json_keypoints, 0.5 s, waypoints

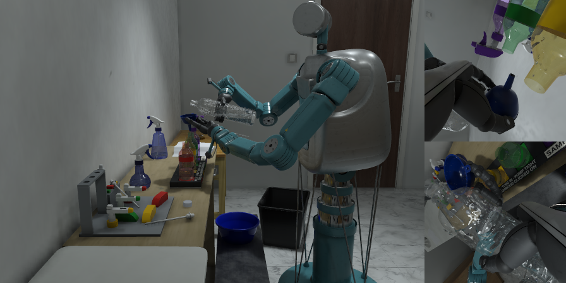R 467 -69 1025, -12 99 2, 24 4 -97, 41, tips 14 16 123, 21 76 125, 4 68 129. L 595 -63 995, 88 -10 47, 12 99 -1, 39, tips 16 -10 124, 16 -83 125, 6 -45 63. Base. Camera 400 1464 1225, 7 -98 -21, -100 -7 -2
{"right": {"points": [481.0, -188.4, 1022.8, 459.2, -70.6, 1054.3, 473.9, -67.9, 995.0], "thumb": [13.7, 15.8, 123.1], "index": [20.9, 76.2, 124.6], "middle": [4.1, 67.7, 128.6]}, "left": {"points": [490.3, -50.7, 938.7, 598.9, -33.8, 995.2, 591.7, -92.6, 995.6], "thumb": [15.6, -9.7, 124.2], "index": [15.7, -82.9, 125.3], "middle": [6.3, -44.8, 62.9]}, "base": [0.0, 0.0, 0.000]}

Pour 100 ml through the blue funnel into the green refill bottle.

{"right": {"points": [482.1, -247.5, 1023.3, 462.1, -129.3, 1047.5, 473.0, -127.4, 1002.2], "thumb": [16.8, 39.8, 119.1], "index": [20.4, 66.3, 123.6], "middle": [4.7, 47.4, 121.3]}, "left": {"points": [491.1, -110.5, 939.2, 598.9, -101.2, 995.7, 593.5, -144.8, 996.0], "thumb": [16.1, -20.8, 123.4], "index": [16.3, -72.2, 124.5], "middle": [6.3, -44.8, 62.8]}}
